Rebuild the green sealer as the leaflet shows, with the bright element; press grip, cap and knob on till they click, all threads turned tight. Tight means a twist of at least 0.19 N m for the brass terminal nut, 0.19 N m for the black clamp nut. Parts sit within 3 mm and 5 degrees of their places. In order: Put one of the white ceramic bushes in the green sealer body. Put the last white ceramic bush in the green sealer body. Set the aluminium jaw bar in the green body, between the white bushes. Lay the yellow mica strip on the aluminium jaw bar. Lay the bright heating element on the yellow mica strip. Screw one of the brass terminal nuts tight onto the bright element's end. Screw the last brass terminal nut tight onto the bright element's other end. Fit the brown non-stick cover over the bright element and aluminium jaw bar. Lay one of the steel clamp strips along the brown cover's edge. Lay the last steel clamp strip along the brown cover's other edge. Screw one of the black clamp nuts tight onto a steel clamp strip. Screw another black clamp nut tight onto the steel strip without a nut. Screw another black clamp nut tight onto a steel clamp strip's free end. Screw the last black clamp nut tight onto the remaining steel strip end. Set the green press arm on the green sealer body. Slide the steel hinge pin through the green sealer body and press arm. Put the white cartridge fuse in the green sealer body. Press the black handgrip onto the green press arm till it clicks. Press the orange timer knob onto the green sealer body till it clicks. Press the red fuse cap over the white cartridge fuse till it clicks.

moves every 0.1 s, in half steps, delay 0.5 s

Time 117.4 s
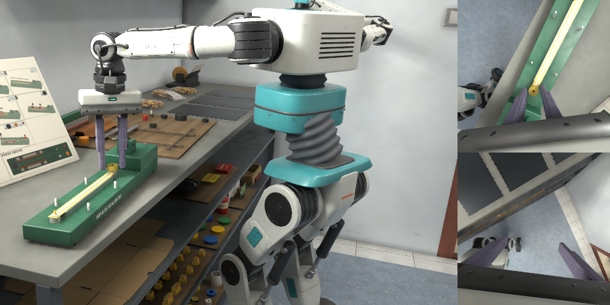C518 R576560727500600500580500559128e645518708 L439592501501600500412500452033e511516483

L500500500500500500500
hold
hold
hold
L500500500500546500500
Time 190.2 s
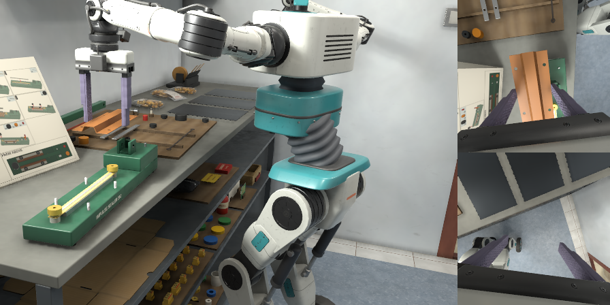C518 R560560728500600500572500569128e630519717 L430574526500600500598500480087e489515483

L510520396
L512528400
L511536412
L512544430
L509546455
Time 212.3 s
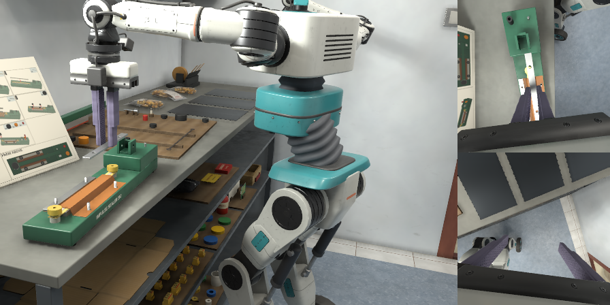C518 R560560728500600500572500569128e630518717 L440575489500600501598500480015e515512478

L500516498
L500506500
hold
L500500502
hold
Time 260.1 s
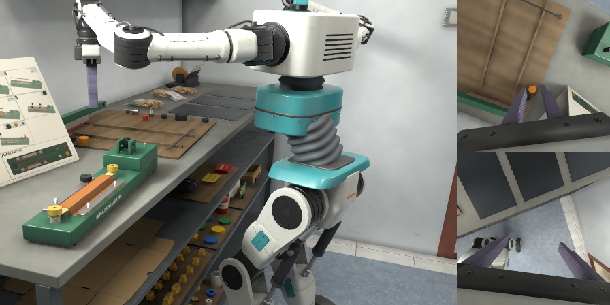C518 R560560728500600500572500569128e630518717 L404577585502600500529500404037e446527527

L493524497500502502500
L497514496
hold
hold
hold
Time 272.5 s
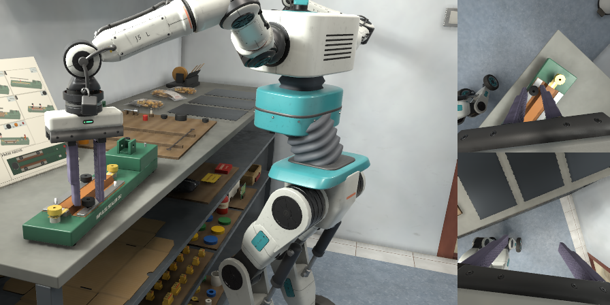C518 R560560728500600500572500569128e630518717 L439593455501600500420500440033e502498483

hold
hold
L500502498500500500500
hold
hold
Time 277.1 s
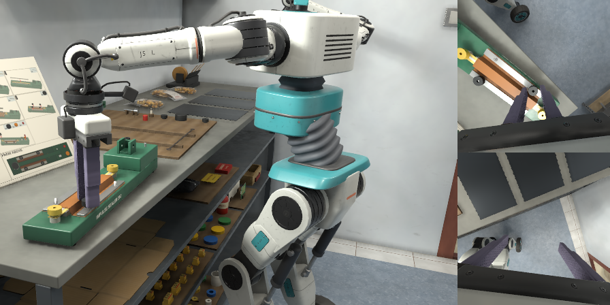C518 R560560728500600500572500569128e630519717 L439593455500600500560500420033e510516478

L500500500500396500500
L502500500500396498500
L502500500500394498500
L498500502500394500500
L500500502500396500500
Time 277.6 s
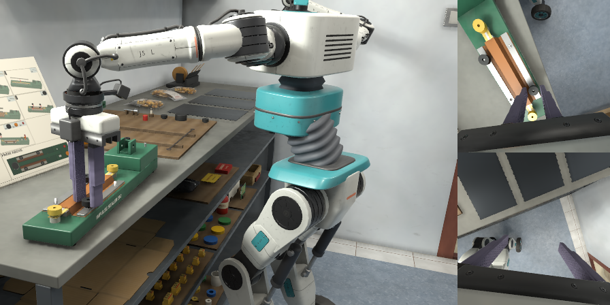C518 R560560728500600500572500569128e630519717 L439594455500600500591500458033e509515478

L500500500500396500500
L500500500500396500500
L500500500500394500500
L500500500500394500500
L500500500500396498500
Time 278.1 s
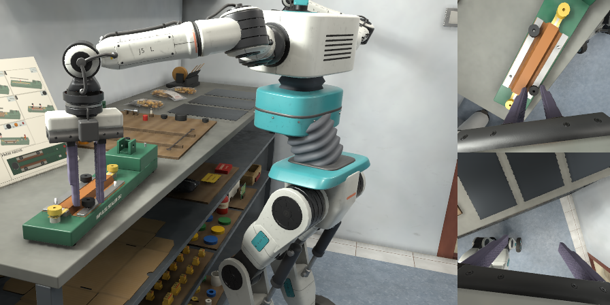C518 R560560728500600500572500569128e630519717 L439594455500600500585500553033e509512479

L500500500500396500500
L500500500500396500500
L502498502500396500500
L500500500500394500500
L498500500500394500500
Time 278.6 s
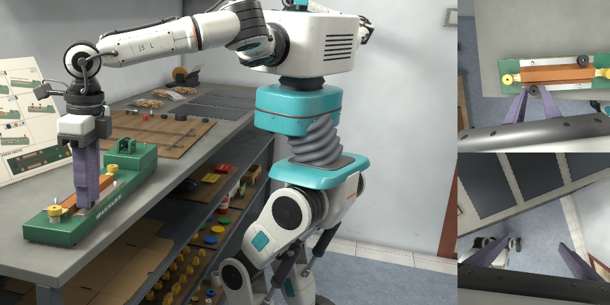C518 R560560728500600500572500569128e630519717 L439594455500600500502500600033e508509479

L498500500500396500500
L500500500500396500500
L500500500500396500500
L500500500500396500500e488476511
L500500500500394500500
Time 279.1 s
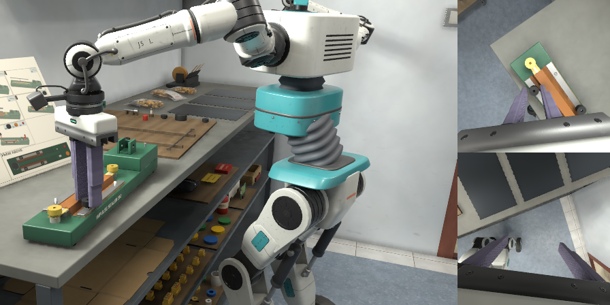C518 R560560728500600500572500569128e630519717 L439594455500600500417500556033e507505480

L500500500500394500500
L500500500500396500500
L500500500498396500500
L500500500498396500500
L500498500500402500467
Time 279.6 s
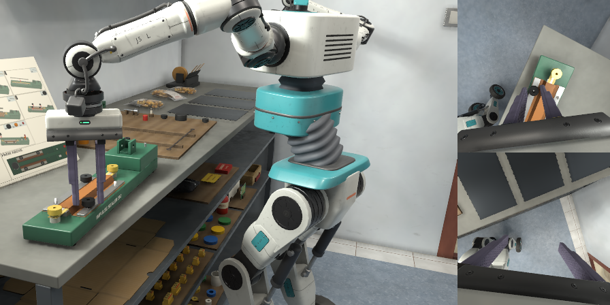C518 R560560728500600500572500569128e630519717 L439594455501600500408501461033e504500482

L500500498500434500500
L500500500500468500500
L500500500
hold
hold
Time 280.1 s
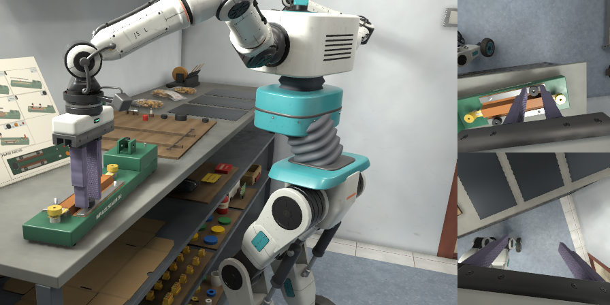C518 R560560728500600500572500569128e630519717 L439594455501600500482500402033e500495485

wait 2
L500500500500544500500
L500500500500590500500
L500500500500606502500
L500500500500606502500
L500500500500608500500
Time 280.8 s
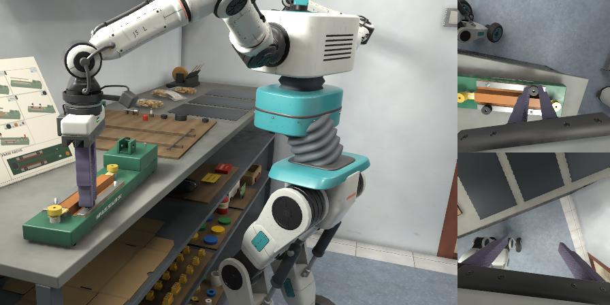C518 R560560728500600500572500569128e630519717 L439594455501600500504500400022e498494486

L500500500500608500500
L500500500500608500500
L500500500500608500500
L500500500500606500500
L500500500500606500500
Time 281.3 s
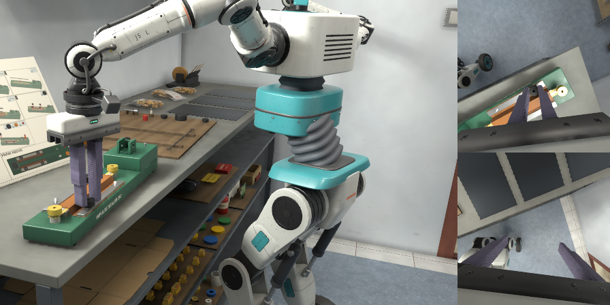C518 R560560728500600500572500569128e630519717 L439594455500600500436500423022e502497484

L500500500500608500500
L500498500502608500500
L500498500502608500500
L500498500500606500500
L500498500500606500500
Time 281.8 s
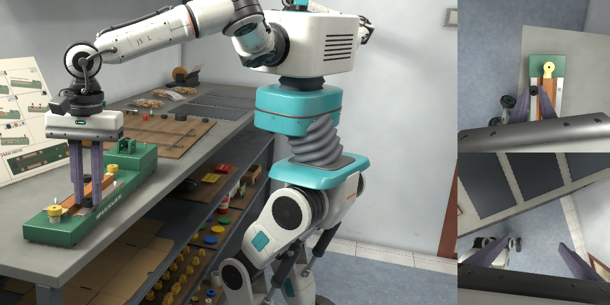C518 R560560728500600500572500569128e630519717 L439594455500600500401500514022e505503481

L500498500500608500500
L500498500500608500500
L500498500500608502500
L500498500500608502500
L500498500500606500500
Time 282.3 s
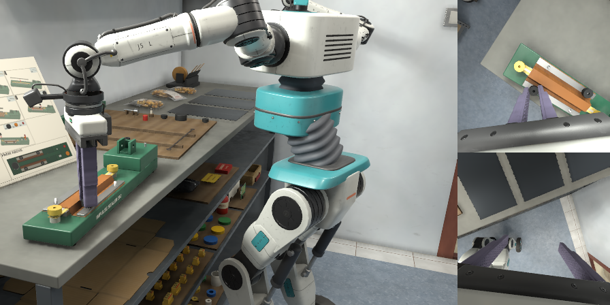C518 R560560728500600500572500569128e630519717 L439594455501600500459500591022e507507480

L500498500500606500500
L500498500500608500500
L500498500500608500500
L500498500500608500500
L500498500502608500500
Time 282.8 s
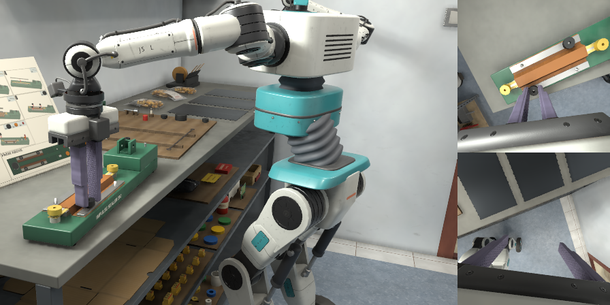C518 R560560728500600500572500569128e630519717 L439594455500600500548500588022e509511479

L500498500502606500500
L500498500500606500500
L500498500500600500511
L500498500500564500500
hold
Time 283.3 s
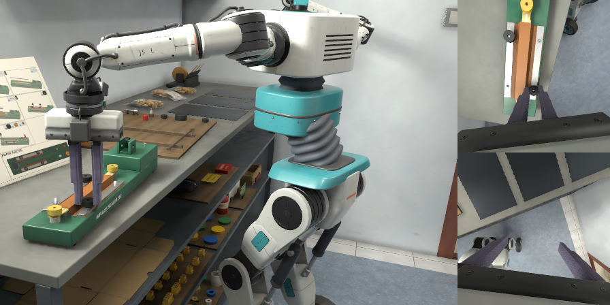C518 R560560728500600500572500569128e630519717 L439594455500600500600500495022e509514478

hold
hold
hold
L500500500500456500500
L500500500500412500500
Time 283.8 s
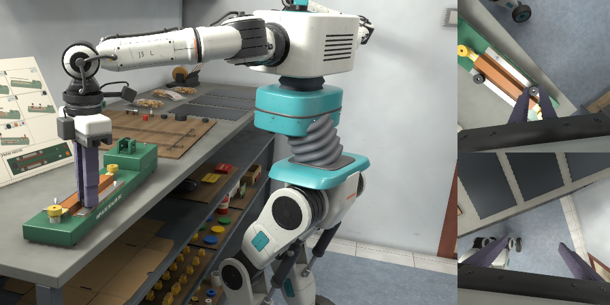C518 R560560728500600500572500569128e630519717 L439594455501600500561500420022e509516478

L500500500500394500500
L500500500500394500500
L500500500500394500500
L502500500498394500500
L502500500500394500500
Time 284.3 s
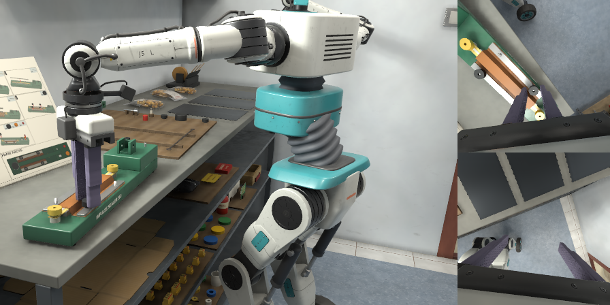C518 R560560728500600500572500569128e630519717 L439594455500600500576500435033e509516478

L500500500500394500500
L500500500500394498500
L500500502500394500500
L500500500500394500500
L500500500500394500500
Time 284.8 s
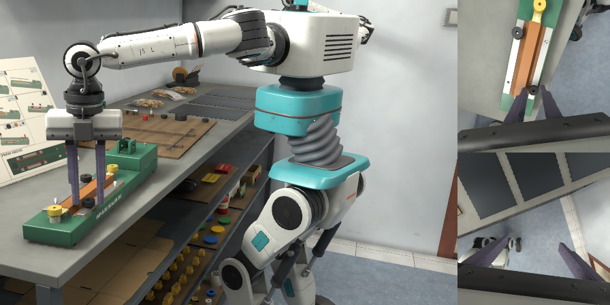C518 R560560728500600500572500569128e630519717 L439594455500600500596500529033e509513478

L498500500500394500500
L500500500500394500500
L500500502500394500500
L500500500500394500500
L500500500500394500500
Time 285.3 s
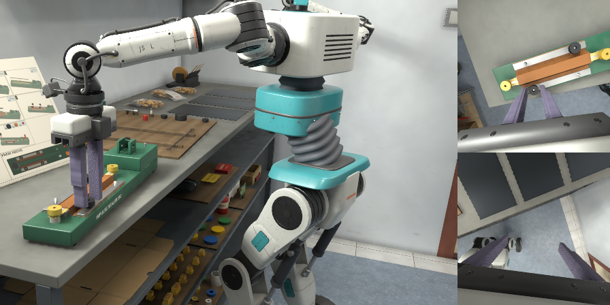C518 R560560728500600500572500569128e630519717 L439594455500600500526500596033e508510479

L500500500500394500500
L500500500500394500500
L498500500500394500500
L500500500500394500500
L500500500500394500500
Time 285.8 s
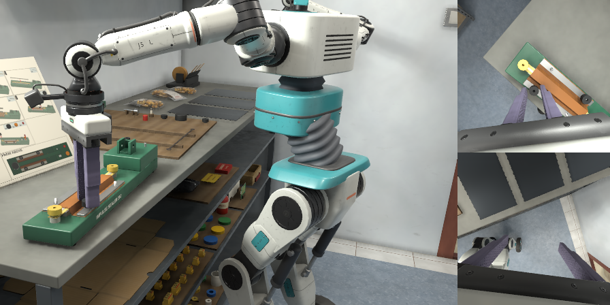C518 R560560728500600500572500569128e630519717 L439594455500600500433500574033e507506480

L500500500500394500500
L500500500500394500500
L500500500498394500500
L500500500498394500500
L500498500500394502500
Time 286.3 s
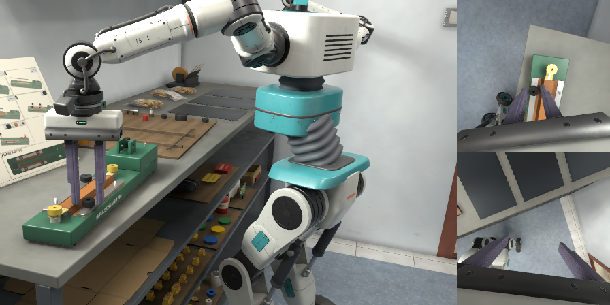C518 R560560728500600500572500569128e630519717 L439594455501600500402501483033e504502482

L500498500500400502467
L500500500500432500500
L500500500500468500500
L500500498500490500500
hold
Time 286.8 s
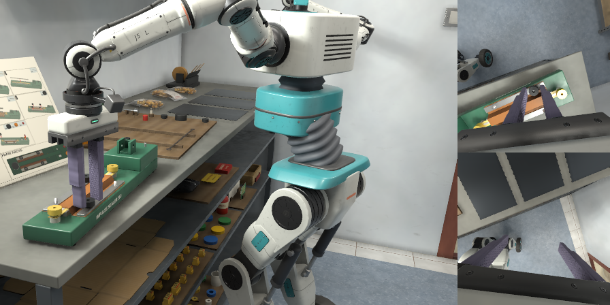C518 R560560728500600500572500569128e630519717 L439594455501600500462500408033e501497484

hold
hold
hold
L500500500500546500500
L500500500500590500500e509512492
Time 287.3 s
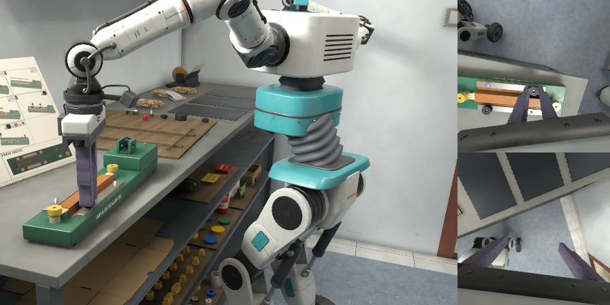C518 R560560728500600500572500569128e630519717 L439593455500600500504500400023e500494486

L500500500500606500500
L500500500500608500500
L500500500500608500500
L500500500502606500500
L500500500502606500500
L500500500500608500500
L500500502500608500500
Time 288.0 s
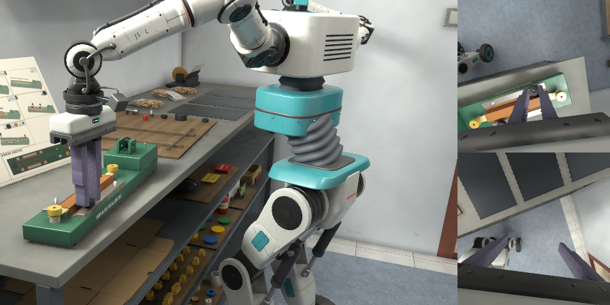C518 R560560728500600500572500569128e630519717 L439594455501600500452500412023e501497484

L500500502502608500500
L500500502502608500500
L502500502500608500500
L502500500500608500500
L502500500502608500500
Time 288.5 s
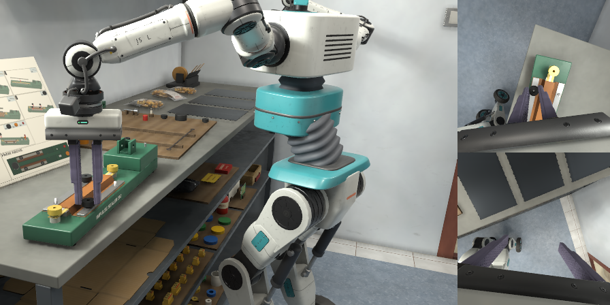C518 R560560728500600500572500569128e630519717 L439594455501600500400501494023e505502482

L502500500502606500500
L502500500500606500500
L502500500500608500500
L502500500500608500500
L502500500500608500500
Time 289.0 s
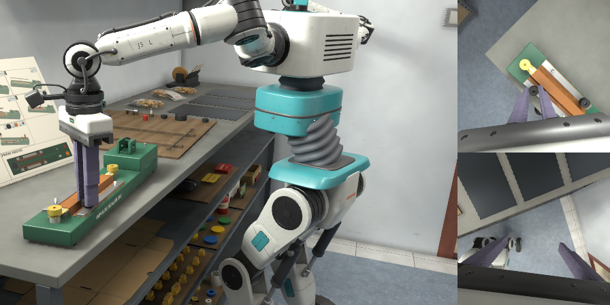C518 R560560728500600500572500569128e630519717 L439594455500600500443500582023e507507480

L502500498500608500500
L502500498500608500500
L502500498500608500500
L502500498500606500500
L502500498500606500500
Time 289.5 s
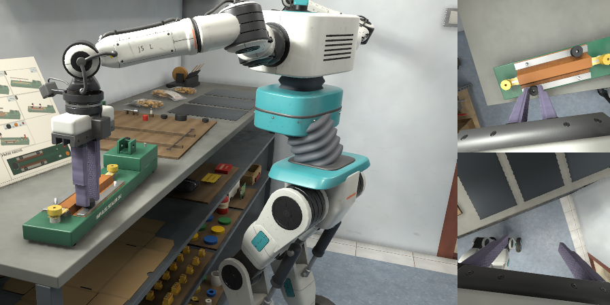C518 R560560728500600500572500569128e630519717 L439594455500600500540500592022e508511479

L500500498500608500500
L500500498500608500500
L500500498500608500500
L500500498500600500511
L500500498500562500500
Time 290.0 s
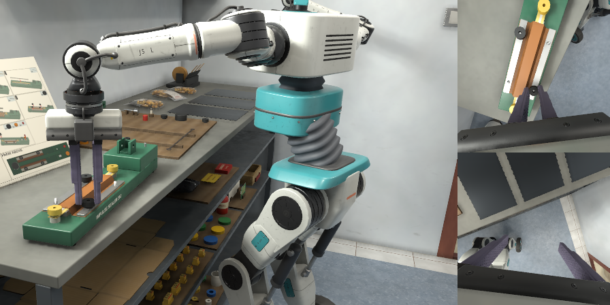C518 R560560728500600500572500569128e630519717 L439594455500600500599500514022e509514478

L500500498500522500500
hold
hold
hold
hold
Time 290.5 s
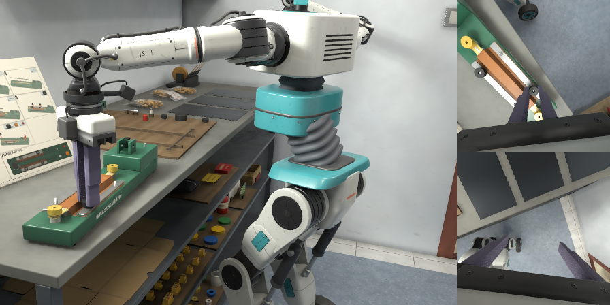C518 R560560728500600500572500569128e630519717 L439594455500600500566500425022e510516478

hold
L500500500500456500500
L500500500500410500500
L500500500500394500500
L500500500500394500500
L500500500500394500500
L500500500500394500500
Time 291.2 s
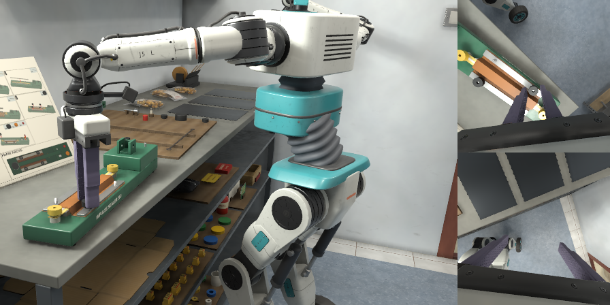C518 R560560728500600500572500569128e630519717 L439594455500600500558500419033e510516478

L500500500500392500500
L500500500500392500500
L502500500500394498500
L500500500500394498500
L498500500500394500500
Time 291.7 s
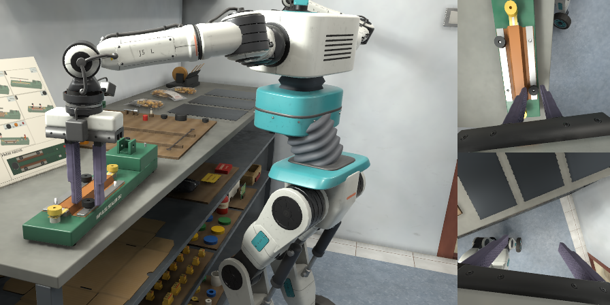C518 R560560728500600500572500569128e630519717 L439594455500600500600500498033e509514478

L500500500500394500500
L502500500500394500500
L500500500500394500500
L500500502500394500500
L500500500500392500500
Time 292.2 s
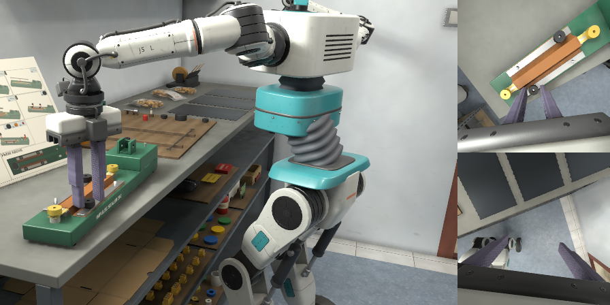C518 R560560728500600500572500569128e630519717 L439594455501600500555500584033e508511479

L500498500500392500500
L500500500500394500500
L498500502500394500500
L498500500500394500500
L500500500500394500500
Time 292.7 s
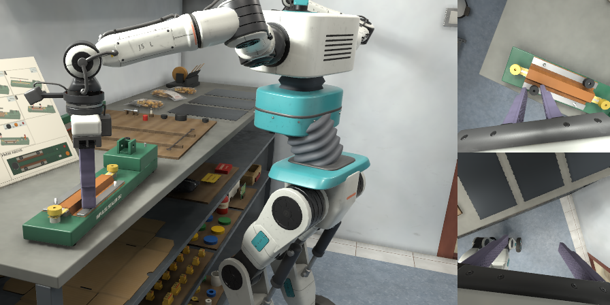C518 R560560728500600500572500569128e630519717 L439594455500600500459500591033e507507480

L500500500500394500500
L500500500500394500500
L500500500500394500500
L500500500500394500500
L500500500500394500500
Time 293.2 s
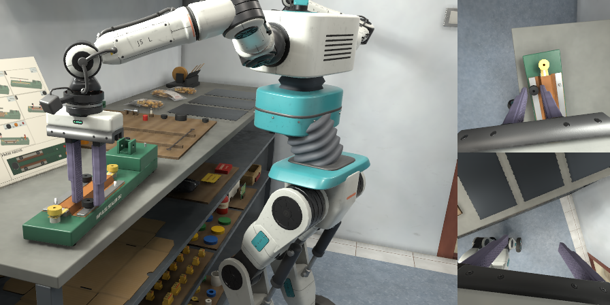C518 R560560728500600500572500569128e630519717 L439594455500600500401500513033e505503481

L500500500500394500500
L500500500500400500467
L500500498498432500500
L500500500498468500500
L498498500500490500500
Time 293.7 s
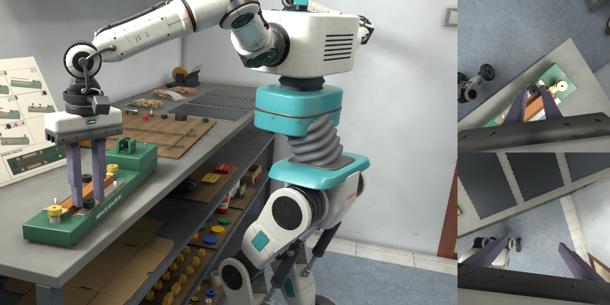C518 R560560728500600500572500569128e630519717 L439594455501600500436501423033e502498483

hold
hold
L500500500500500502500
hold
hold
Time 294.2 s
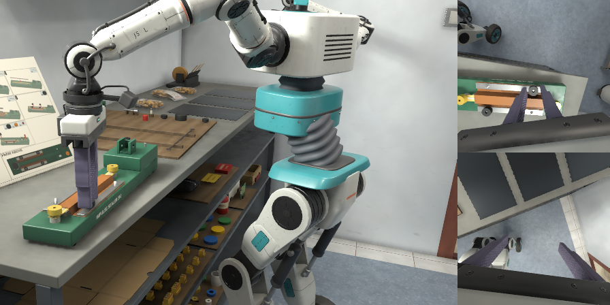C518 R560560728500600500572500569128e630519717 L439594455500600500503500400030e500495485

L500500500500546500500
L500500500500590500500
L500500500500606500500
L500498500500608500500
L500498500500608500500
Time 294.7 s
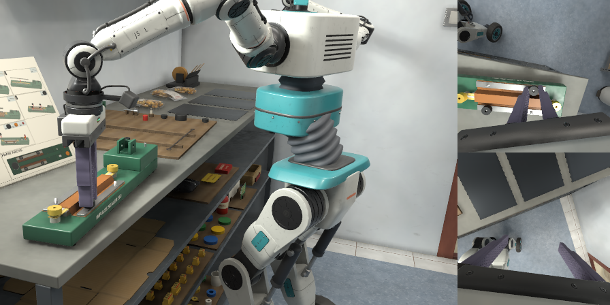C518 R560560728500600500572500569128e630519717 L439594455500600500504500400024e500494485

L500498500502608500500
L500498500502608500500
L500498500500608500500
L500498500500606500500
L500498500500606500500
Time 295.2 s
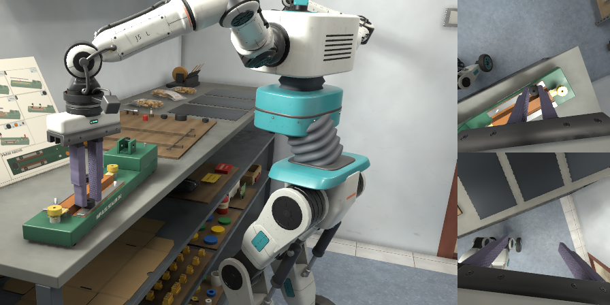C518 R560560728500600500572500569128e630519717 L439594455500600500435500424024e503498483

L500498500500608500500
L500498500500608500500
L502498500500608500500
L502498500500608500500
L502498500500608500500
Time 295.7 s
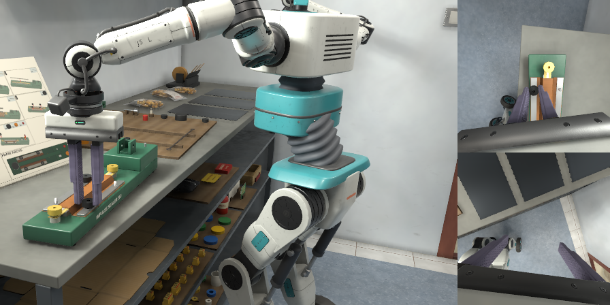C518 R560560728500600500572500569128e630519717 L439594455500600500401500515024e506504481

L502498500500608500500
L502498500502608500500
L502498500502608500500
L500498500500606500500
L500498500500606500500
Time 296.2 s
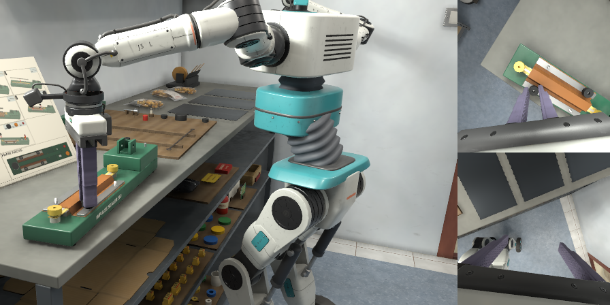C518 R560560728500600500572500569128e630519717 L439594455500600500461500592024e508508479

L500498498500608500500
L500498498500608500500
L500498498500608500500
L500498498500608500500
L500498498500608500500
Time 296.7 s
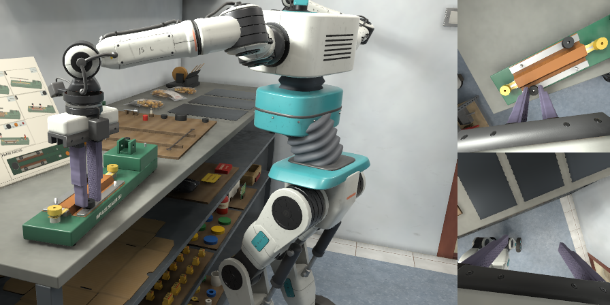C518 R560560728500600500572500569128e630519717 L439594455500600500558500582024e509512479

L500498498500608500500
L500498498500608500500
L500498500500600500510
L500498500500562500500
L500498500500522500500
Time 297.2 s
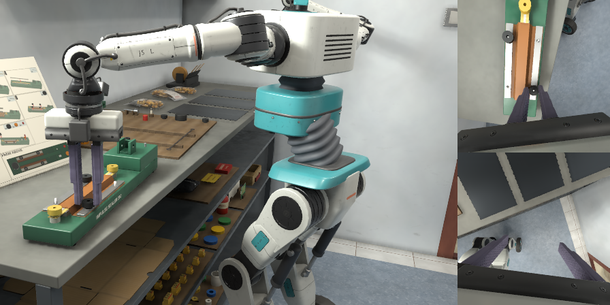C518 R560560728500600500572500569128e630519717 L439594455500600500600500494023e509515478

hold
hold
L500500500
hold
hold
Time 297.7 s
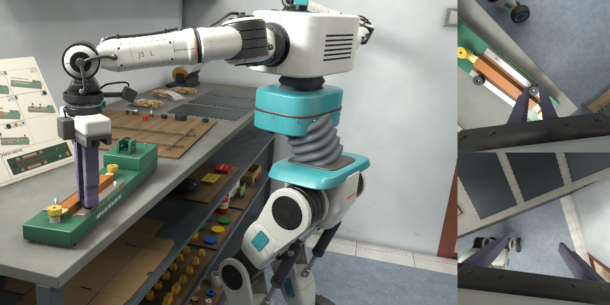C518 R560560728500600500572500569128e630519717 L439594455501600500559500419023e509516478

L500500500500456500500
L500500500500412500500
L500500500500396500500
L500500500500396500500
L500500500500396500500
L500500500498396500500
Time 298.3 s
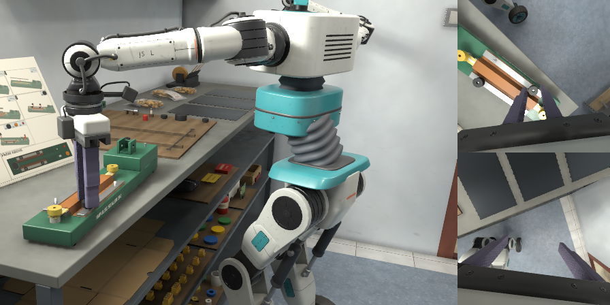C518 R560560728500600500572500569128e630519717 L439594455501600500561500421033e509516478

L500500500498396500500
L500500500500396500500
L500500500500396500500
L500500500500396500500
L500500502500396500500
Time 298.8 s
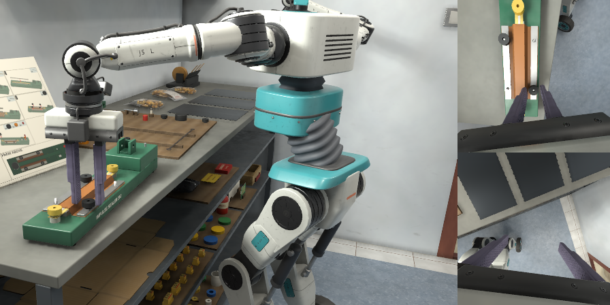C518 R560560728500600500572500569128e630519717 L439594455500600500600500506033e509514478

L500500500500394500500
L500500500500394500500
L500500500500396500500
L500500500500396500500
L500500502500402500467
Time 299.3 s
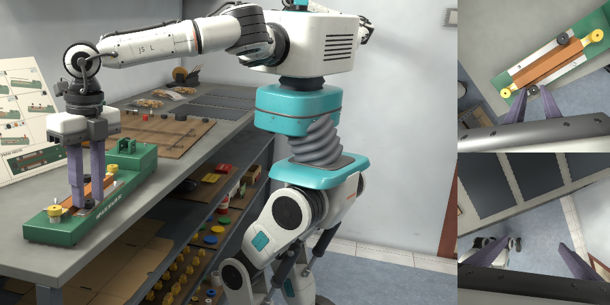C518 R560560728500600500572500569128e630519717 L439594455500600500550500587033e509511479

L500500500500434500500
L500500500500470500500
L500500500500490500500
hold
hold
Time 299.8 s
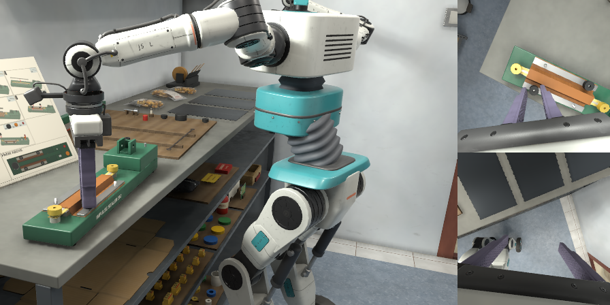C518 R560560728500600500572500569128e630519717 L439594455500600500455500589033e507508480

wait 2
L500500500500540500500
L500500500500580500500
L500500500500594500500
L500500500500594500500
L500500500502596500500
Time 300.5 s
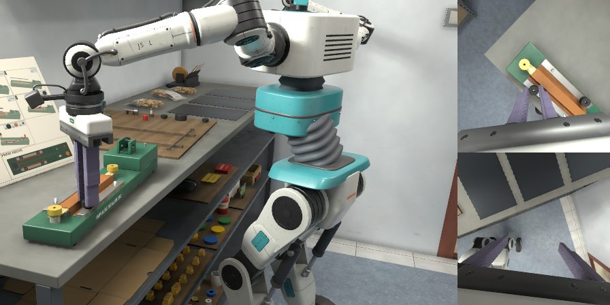C518 R560560728500600500572500569128e630519717 L439594455500600500436500577024e507506480

L500500500502596500500
L500500500500596500500
L500500498500590500500
L500500500500568500500
L500500500500546500500
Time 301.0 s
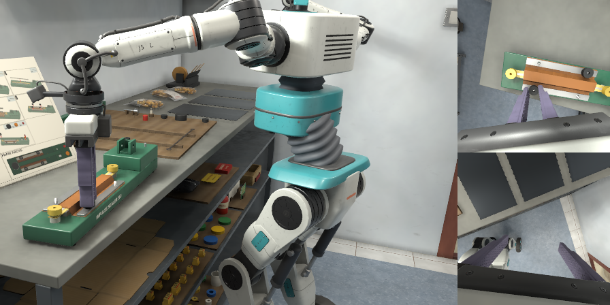C518 R560560728500600500572500569128e630519717 L439594455500600500496500600024e508509479

L500500500500498500500
hold
hold
hold
hold
